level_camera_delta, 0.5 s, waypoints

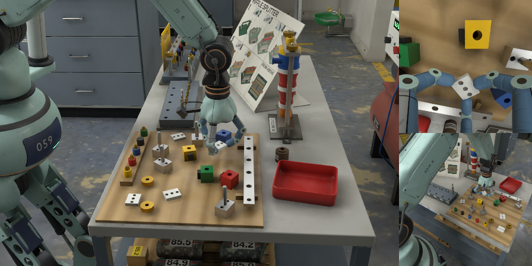R 30 597 1008, 0 100 1, 32 0 95, 35, tips 0 -27 133, 19 11 130, -23 16 133. Base. Camera 634, -1 48 88, 100 3 0

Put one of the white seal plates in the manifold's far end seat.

R483422580499483500485t500508496i497499499m507491495 B500500500
